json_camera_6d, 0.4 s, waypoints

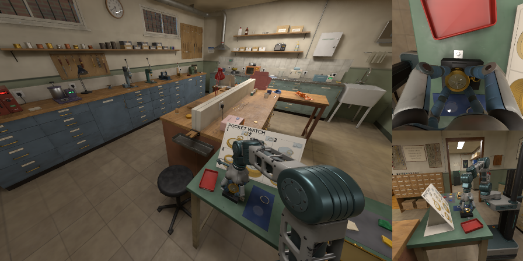R 194 296 676, 0 85 53, 98 -11 18, 50, tips 0 -35 157, 34 0 157, 0 34 158, -35 0 157. Base. Camera 658, 0 -85 -52
{"arm": {"position": [0.194, 0.296, 0.676], "rotation": [-0.210, -0.515, 0.831, 0.978, -0.110, 0.179], "gripper": 0.050, "thumb": [0.000, -0.035, 0.157], "index": [0.034, 0.000, 0.157], "middle": [0.000, 0.034, 0.158], "ring": [-0.035, 0.000, 0.157]}, "base": [0.000, 0.000, 0.000]}

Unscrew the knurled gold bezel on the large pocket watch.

{"arm": {"position": [0.193, 0.297, 0.676], "rotation": [-0.872, -0.260, 0.415, 0.490, -0.458, 0.742], "gripper": 0.036, "thumb": [0.000, -0.027, 0.155], "index": [0.022, 0.000, 0.153], "middle": [0.000, 0.022, 0.153], "ring": [-0.023, 0.000, 0.153]}, "base": [0.000, 0.000, 0.000]}
